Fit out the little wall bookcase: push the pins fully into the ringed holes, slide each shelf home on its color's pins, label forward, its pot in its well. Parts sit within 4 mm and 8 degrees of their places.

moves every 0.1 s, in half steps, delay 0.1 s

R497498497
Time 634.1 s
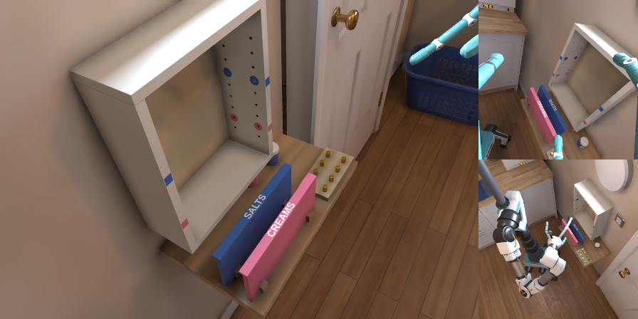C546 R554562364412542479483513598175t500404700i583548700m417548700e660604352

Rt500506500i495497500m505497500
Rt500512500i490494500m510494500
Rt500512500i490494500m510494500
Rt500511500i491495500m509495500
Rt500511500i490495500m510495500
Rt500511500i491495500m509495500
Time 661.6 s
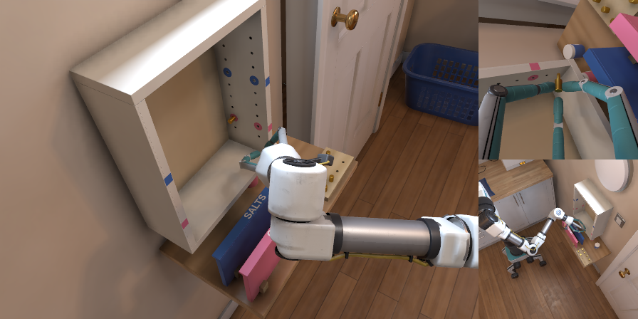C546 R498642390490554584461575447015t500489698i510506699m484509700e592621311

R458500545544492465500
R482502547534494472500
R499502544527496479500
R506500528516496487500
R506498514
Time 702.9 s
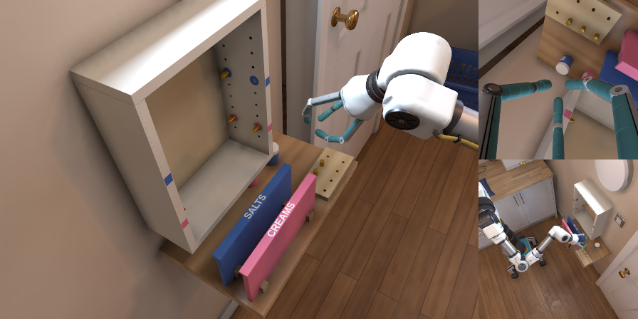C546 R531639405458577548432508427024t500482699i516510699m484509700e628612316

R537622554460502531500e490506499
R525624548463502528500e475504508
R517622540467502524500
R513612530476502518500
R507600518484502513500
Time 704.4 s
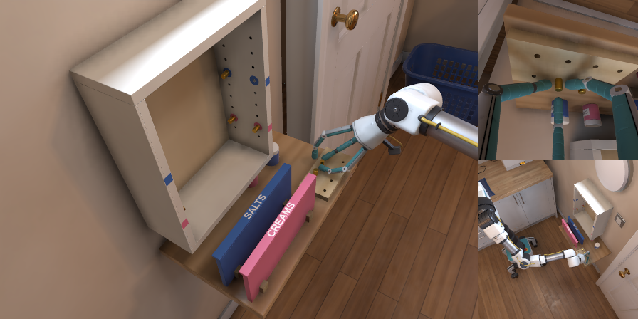C546 R537681416440576523433468433023t500482699i515509699m484509700e621615316

hold
Rt500503500i497498500
Rt500504501i495496500
Rt500505500i494495499
Ri493493498
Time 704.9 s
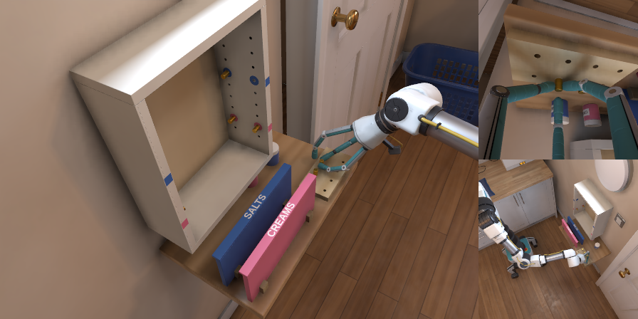C546 R537681416440576523433468433016t500489701i510507701m484509700e621615316

Rt500505498i493492496
R500496497t500505497i493491495
hold
hold
hold
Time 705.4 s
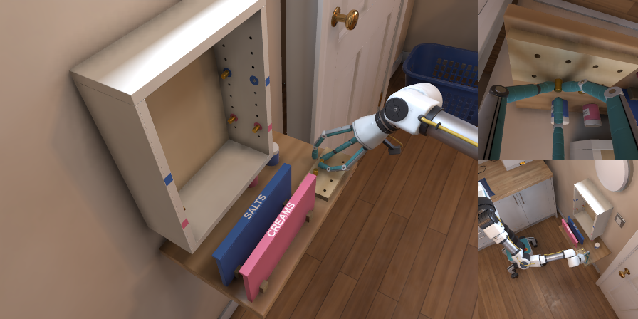C546 R537681416440577523433468433015t500488700i509506699m484509700e621615316

R500486497
R500474497
R501462496
R500452494501500499500
R497438486507500493500
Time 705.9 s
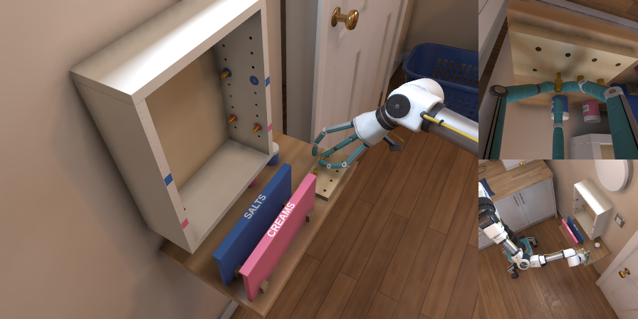C546 R537677416440576523433468433015t500488700i509506699m484509700e622614316

R494420477514500489500e525498492
R492398469523498483500e534500486
R489382460528498480500e534498486
R483370455533498476500e530494493
R475368449535498473500
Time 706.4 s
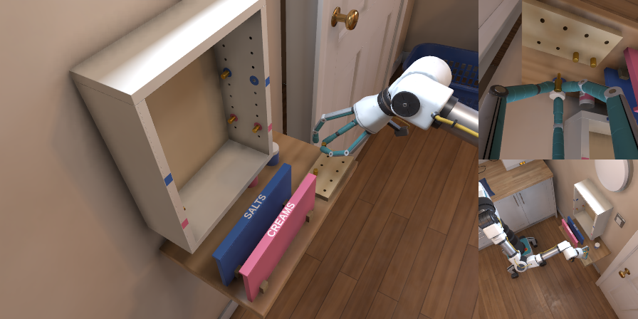C546 R537660412447579533431484429015t500488700i509506699m484509700e628614314

R460370446540498472500
R445376442541498470500
R429386438542498469500e456496524
R417396436544498467500e434500527
R405406436545498466500e412502528
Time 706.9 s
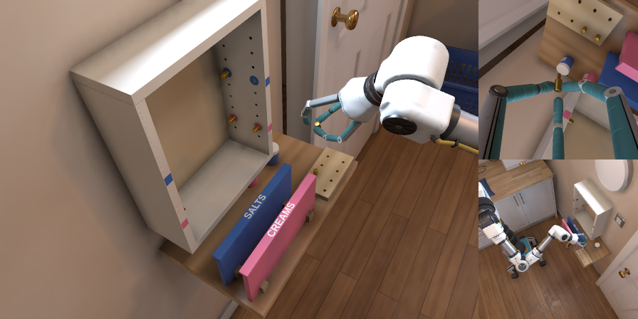C546 R528635403463576554433518428015t500488700i509506699m484509700e627612316

R397414436545498466500e397502527
R393420438547498465500e384500525
R391424439548496466500
R393430452551496463500
R395440469554496460500
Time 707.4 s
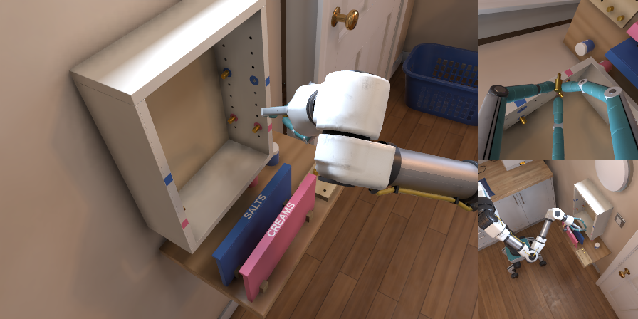C546 R508618392479561576443555440015t500488700i509506699m484509700e606612321

R404456494557496458500
R417474516557496458500
R438488534554496460500
R458496545548496466500
R480500548538498473500
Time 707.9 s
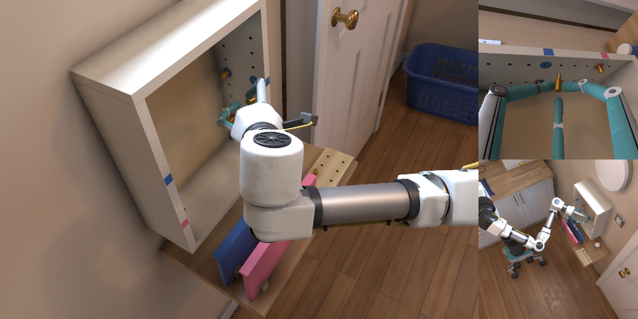C546 R491609394491533594465587466015t500488700i509506699m484509700e586608324

R497502545530498479500
R504500530518498487500
hold
hold
hold
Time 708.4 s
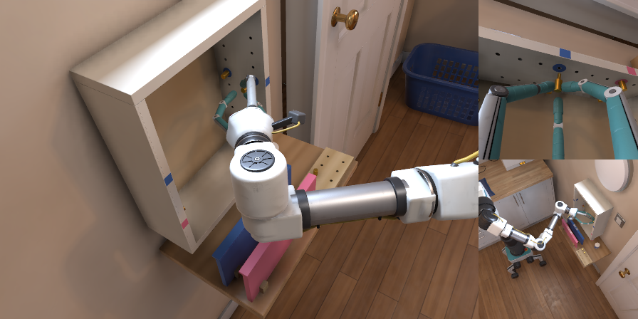C546 R490609402493517598476595482015t500488700i509506699m484509700e585606326

R500498497
hold
R503498500
R504496504
R507496507
R508496508
R508498508
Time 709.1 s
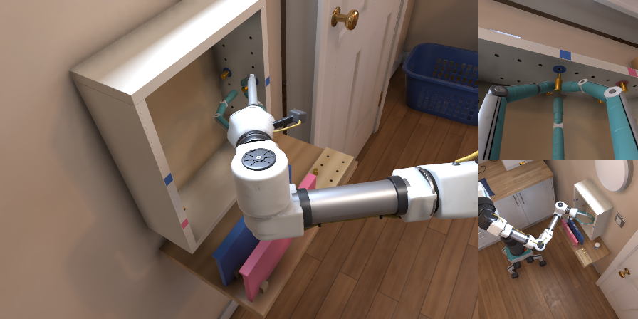C546 R491609403493517598476595482015t500488700i509506699m484509700e585606326

R506498506
R504498504
R504496504
R504496504
hold
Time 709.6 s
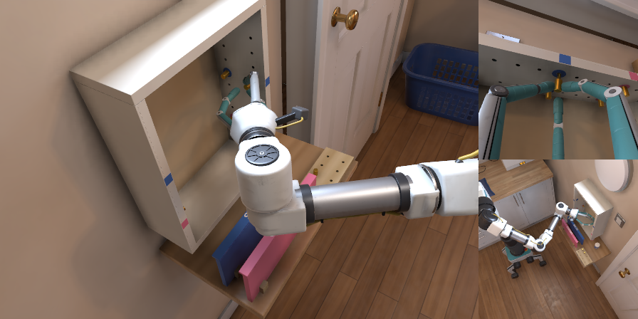C546 R492609405493517598476595481015t500488700i509506699m484509700e586605327

hold
hold
hold
R504498499503498497500
R507500501504496496500
R510500504506496497500
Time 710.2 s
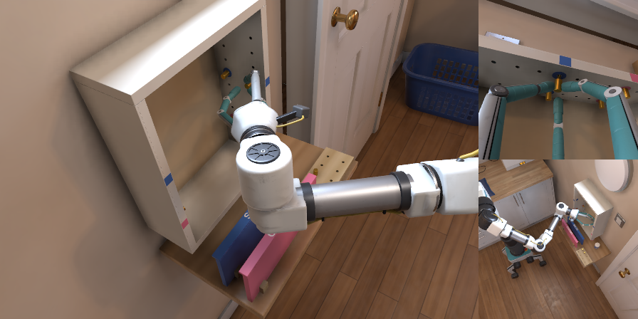C546 R492609405493517598476595482015t500488700i509506699m484509700e587605327

R508500506
R506498506
R506498506501500499500
hold
hold
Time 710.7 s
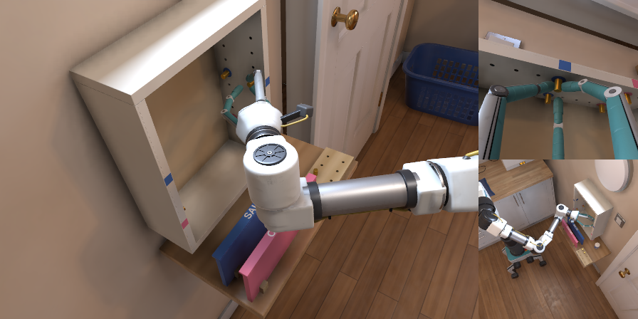C546 R494609407491515598478596484015t500488700i509506699m484509700e589605328

hold
R501496499t500501500i500499500
R500496497t500500501i500500501
Rt500499500i501500500m499501500
Rt500499499i501500499m498501500
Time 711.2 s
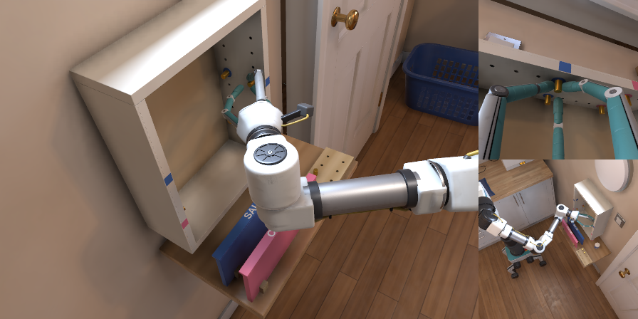C546 R494609407491515599478596484016t500487700i510507700m484509700e590605328

Rt500498499i502500499m497502500
Rt500497500i503501500m497502500
Rm499501500
Rt500497500i503501500m501499500
Ri503501500m503498500
Rm503498500
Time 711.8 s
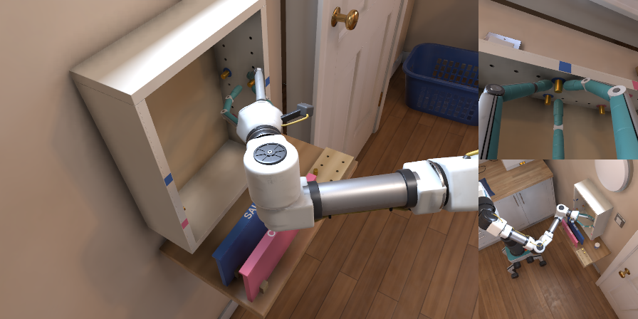C546 R494609407491515599478596484024t500482699i514509699m482510700e590605328

R494496486499500501500
R483496466497500503500
R484496448487500510500
R499494434475502520500
R523494435459502530500
R542498441449504537500
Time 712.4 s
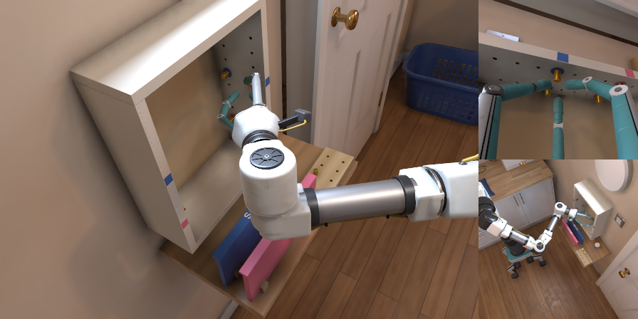C546 R492609401491520597474594478023t500482699i515509699m484509700e588606326

R559508455443504542500i501500500
R572518470442504544500
R585534492441504542500
R599548514442504541500
R606560533445504541500
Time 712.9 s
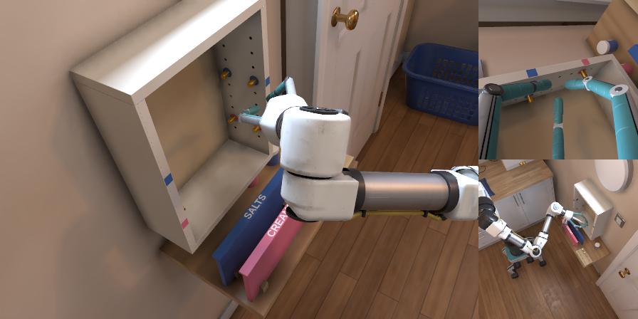C546 R503614392482552584450568447024t500482699i516509699m484509700e599611323

R610566545448504538500
R607574551449504537500
R602582554449504537500
R589594552448504538500
R574606548449504540500
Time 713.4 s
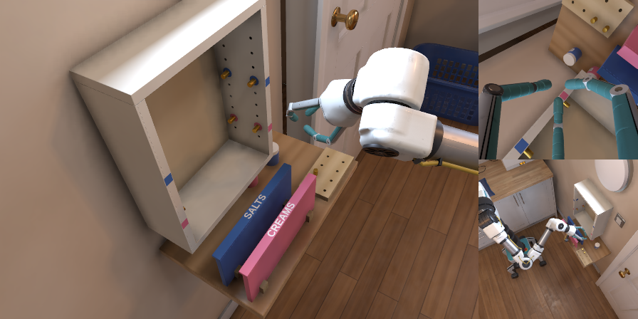C546 R524631400467573560435528429024t500482699i516509699m484509700e624610320

R552618541450504538500e535506476
R530628533452504537500e504516482
R511632525455504534500e480520489
R501628521462504530500e466518497
R497618514472502523500e460518500
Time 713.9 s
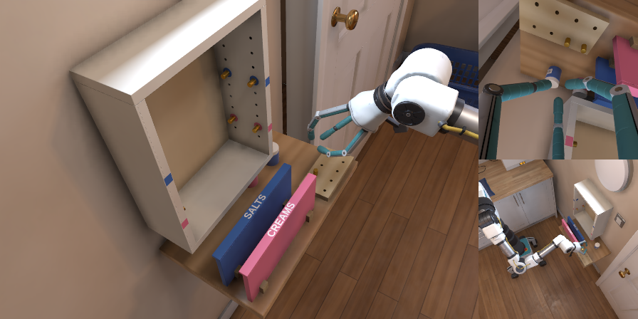C546 R533656407448579533431485429024t500482699i516509699m484509700e632611315

R499606507482502513500
R497590500490500507500
R499570499
R500548497
R501526496
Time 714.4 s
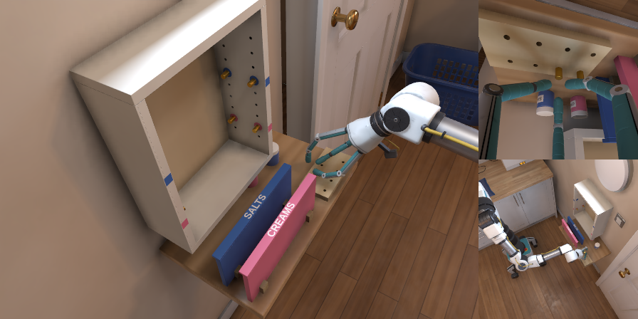C546 R532677409440577523433468433024t500482699i516509699m484509700e625614314

R500508497
hold
hold
hold
Rt500507500i493496500
hold
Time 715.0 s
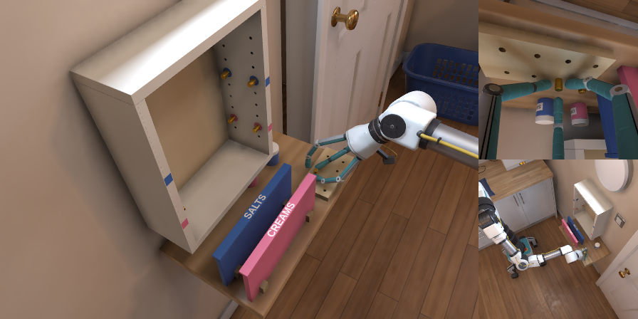C546 R532681409440577523433468433024t500482699i516509699m484509700e624615314

hold
Rt500503500i497498500
Rt500504500i496497500
Rt500505499i495495500
Rt500506498i494494498
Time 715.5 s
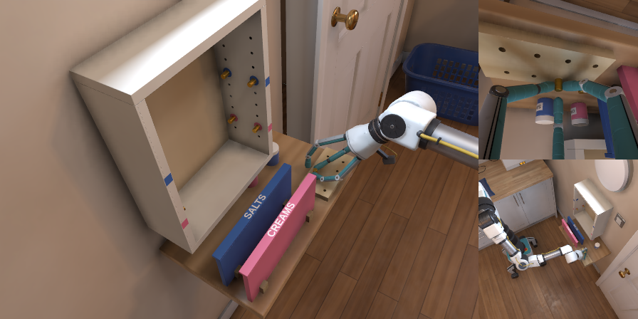C546 R532681409440577523433468433016t500488700i511507700m484509700e624615314

Rt500506497i494492497
Rt500506497i493491495
hold
hold
hold
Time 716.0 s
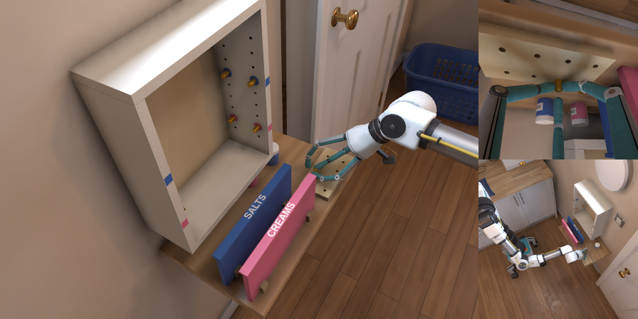C546 R532681409440577523433468433015t500489699i510507700m484509700e624615314

R500486497
R500474497
R501460496
R501448496497502500500
R503430494490504504500
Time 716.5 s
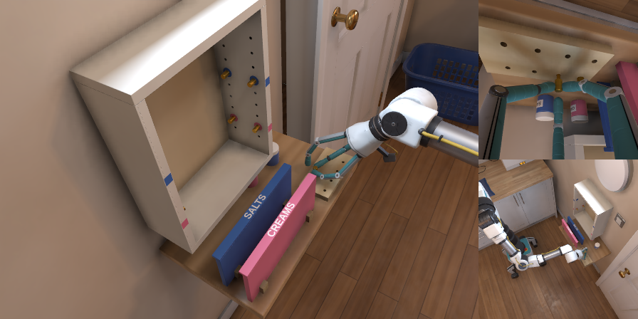C546 R532678409440577523433468433015t500489699i510507700m484509700e625615314

R507412493482506507500
R508390492472508511500
R510372487465510513500e508464534
R500362480456512516500e501464535
R487360470452514517500
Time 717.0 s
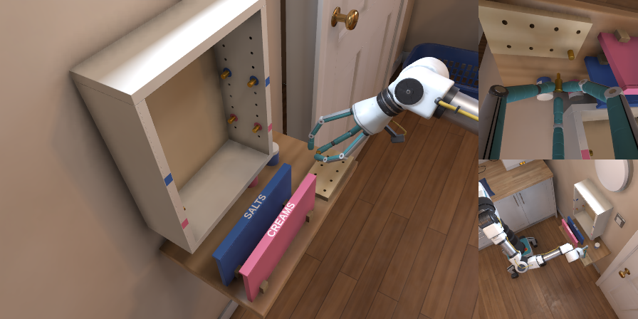C546 R533661407437576515432456441015t500489699i510507700m484509700e629609318

R467368456450516518500
R448380445449516520500
R426402429448516518500
R411420422449514520500
R401436418450514518500
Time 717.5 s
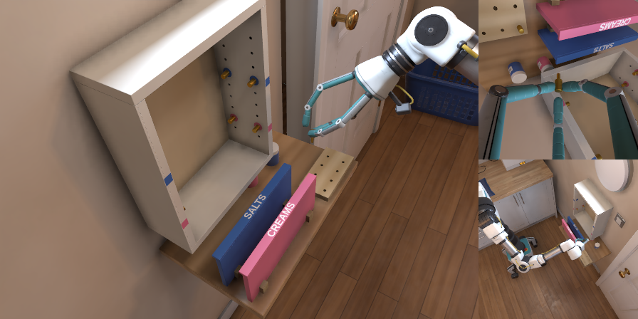C546 R525635398429570498434432469015t500489699i510507700m484509700e626605324

R398442415452514517500
R395446415452514517500
R397446414453514518500
R395448415453514518500
R395448415453514518500e436538473
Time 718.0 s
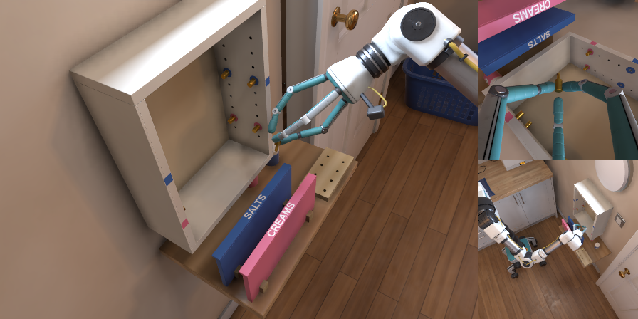C546 R504622380420558483441419501015t500489699i510507700m484509700e616610323

R393450418453514518500e428536470
R387452426453516518500
R377458450455514517500
R370468477458514517500
R367478514463512514500
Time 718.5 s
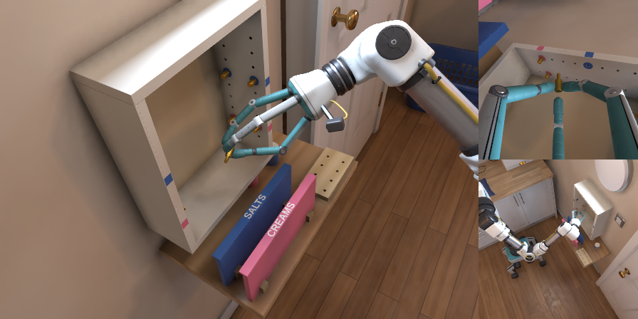C546 R481612364412541476453418534015t500489699i509507699m484509700e602617317

R368490538472510511500
R378494548477508508500
R392498542480508508500
R414498521482508507500
R435500500483508506500
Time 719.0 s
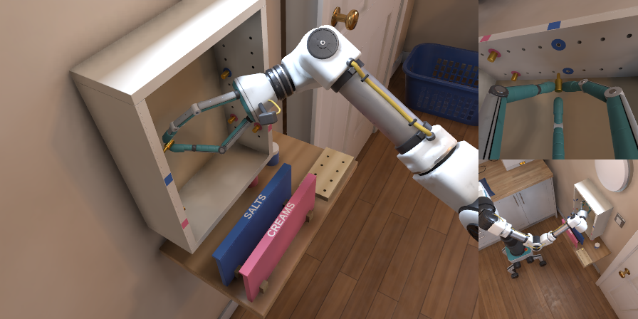C546 R455609370408528474462425554015t500489699i509507699m484509700e579611319

R462498490
hold
R494496494
hold
hold
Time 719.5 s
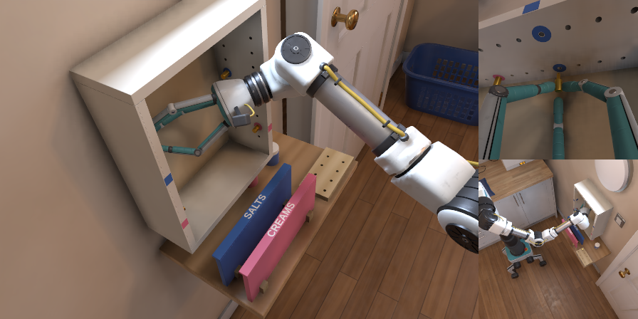C546 R446609371406524475466428561015t500489699i509507699m484509700e572610318

R496494493
R493494490
R492494486
R490494484
R492496486
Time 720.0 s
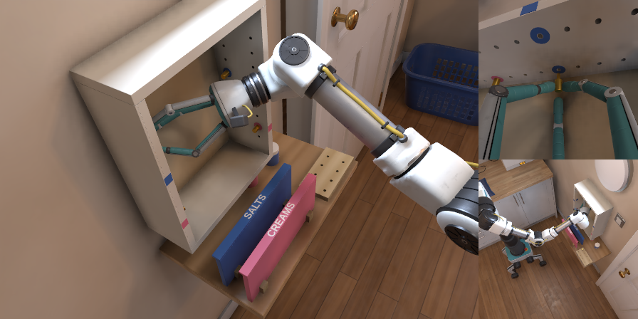C546 R445609370406524475466428561015t500489699i509507699m484509700e572610318

R493498490
R494498492
R496498490
hold
hold
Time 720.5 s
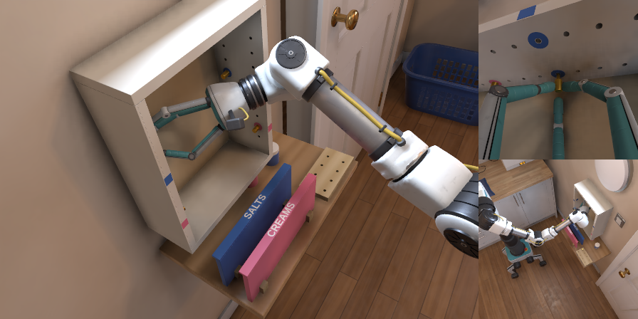C546 R444609368406524475466428561015t500489699i509507699m484509700e571610317

hold
hold
R499498493497502503500
R497500489496504504500
R494500486496504504500
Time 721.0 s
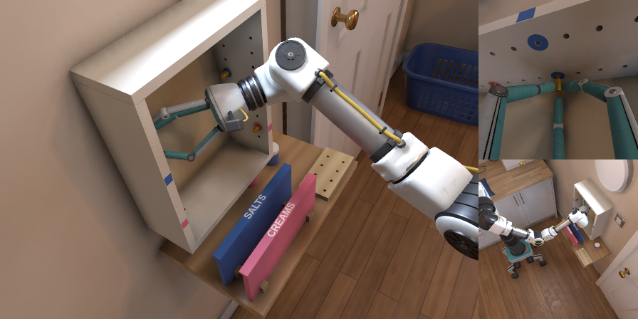C546 R443609368406523476467428561015t500489699i510507699m484509700e571611317

R493498484
R493496487
R494496489
hold
hold
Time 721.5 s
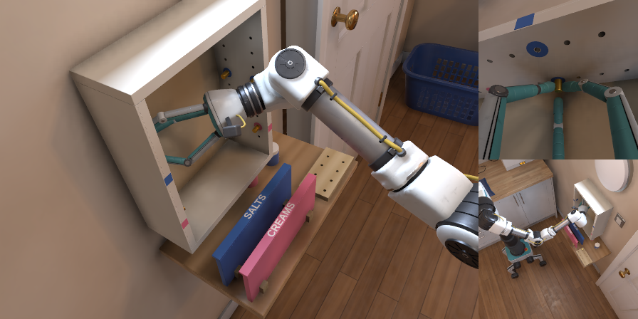C546 R442609366405521477469429563015t500489699i509506699m484509700e571613315

hold
Rt500501500i500499500
R500496497t500501500i500500501
Rt500499500i501500500m499501500
Rt500499500i501500500m498501500
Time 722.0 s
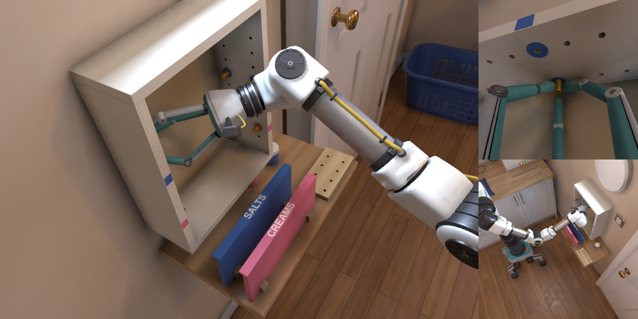C546 R442609366405521477469429563016t500488699i510508700m484509700e571613315

Rt500498499i502501499m497502500
Rt500498500i503501500m497502500
Rt500497500m498501500
Rt500498500
hold
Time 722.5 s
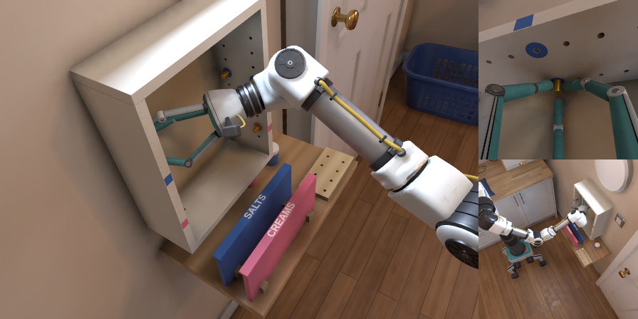C546 R442609366405521477469429563022t500484699i513508700m482511699e571613315

hold
Rt500501500m498501501
hold
R503500497m497502501
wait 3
R516496513
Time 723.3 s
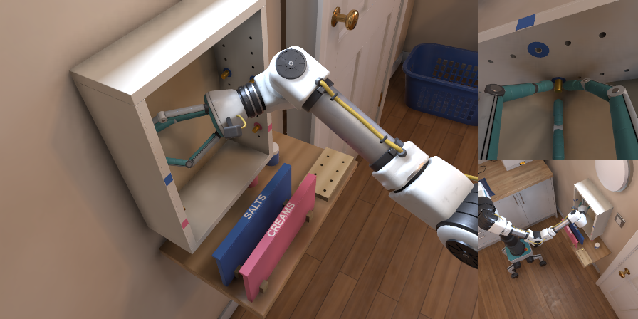C546 R442609366405521477469429563023t500484699i513508700m481511700e571613315

R537496523501500499500
R568496514508498497500
R593496489516496493500t500498500i502501500m501499500
R615496462523492492500i503501500m503498499
R627494452528492489500m504497499e607534489
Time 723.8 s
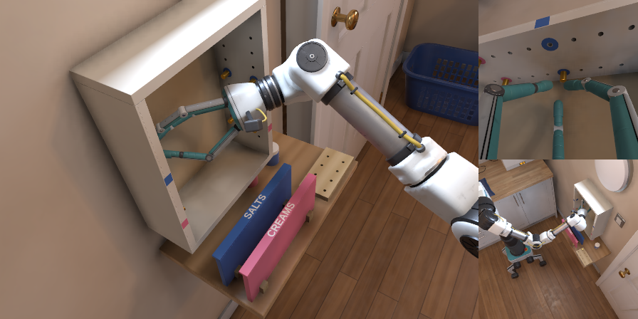C546 R453609368406525477466427559025t500483699i514509700m480512700e578614316

R634502459531490486500m504498500
R637510479537488483500t500499500m502499500
R634524504542486480500
R629534530547484479500
R619542551550484479500
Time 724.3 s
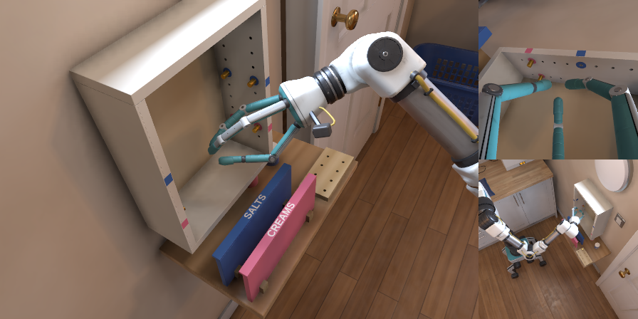C546 R481613364411540479455419537024t500482699i516509700m484509700e601619315

R610546565550484479500
R607548571551484477500
R605548574551486477500
R605548574551486477500e558468516
R605552574551486477500e555472510
